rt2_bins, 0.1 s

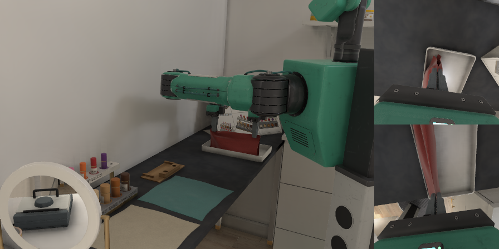R 525 17 114, 0 0 -100, 70 -71 0, 3. L 671 155 112, 0 -1 -100, 69 -72 0, 3. Base. Camera -828 819 567, 91 -32 -26, -32 -95 3

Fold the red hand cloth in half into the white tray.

0 130 126 125 128 128 128 242 130 126 125 128 128 128 241 128 128 128
